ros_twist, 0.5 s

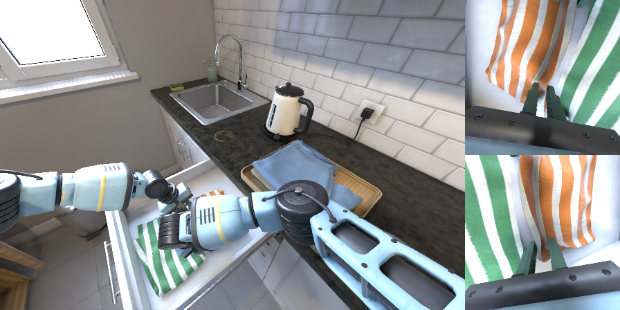R 383 90 795, 26 -27 -93, 55 -75 37, 23. L 504 169 797, 13 -36 -92, -54 76 -37, 16. Base. Head 0 42. Camera 143 0 1410, 74 0 -67, 0 -100 0

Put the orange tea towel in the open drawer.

right_twist: {linear: {x: -0.009, y: 0.014, z: 0.021}, angular: {x: 0.00, y: 0.03, z: -0.02}}
right_gripper: {position: 0.031}
left_twist: {linear: {x: -0.009, y: 0.013, z: 0.020}, angular: {x: 0.02, y: 0.00, z: 0.00}}
left_gripper: {position: 0.031}
cmd_vel: {linear: {x: 0.000, y: 0.000}, angular: {z: 0.000}}
head: {pan: 0.00, tilt: 0.00}
